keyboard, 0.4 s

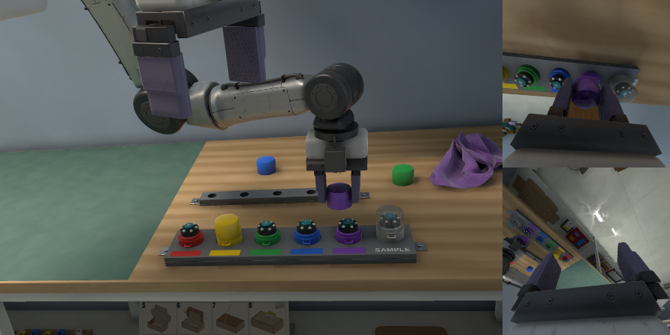R -49 118 453, 0 100 0, -59 0 -81, 94. L 101 408 783, 0 100 0, 98 0 -21, 43. Base. Camera 500, -5 41 91, 99 11 0

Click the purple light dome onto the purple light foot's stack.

L> d5 f12 s19 x9
